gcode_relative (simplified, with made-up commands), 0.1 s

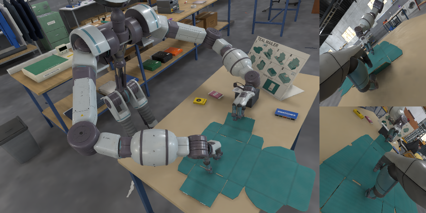R 717 -116 823, 17 2 -99, -11 99 0, 50, tips 21 9 153, 21 105 154, 9 55 89. L 683 196 841, 17 -41 -90, -3 91 -42, 15, tips 24 -33 134, 26 -82 135, 8 -54 93. Base. Camera 1049 -662 1673, -61 52 -60, 73 67 -17

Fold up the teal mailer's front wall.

T1 G91 G1 X0.0 Y0.0 Z0.0 A0.0 B0.0 C0.0 S47.8
T1 M100 (thumb) 0.0 -1.6 0.2
T1 M100 (index) -0.1 1.0 0.2
T2 G91 G1 X0.0 Y-1.2 Z1.2 A0.7 B0.4 C0.5 S12.5
T2 M100 (thumb) 0.1 -2.5 0.0
T2 M100 (index) -0.2 2.2 -0.8
T2 M100 (middle) -0.3 0.9 -1.9
